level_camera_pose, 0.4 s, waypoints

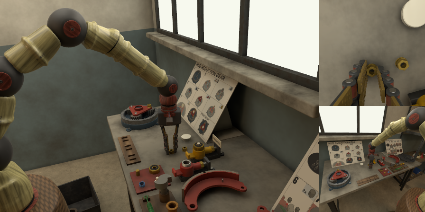R 2 608 966, -1 100 0, 100 1 3, 18. Camera 1432, -3 39 92, 100 8 0
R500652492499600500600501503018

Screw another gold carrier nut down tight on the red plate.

R499629494499600499594501535009
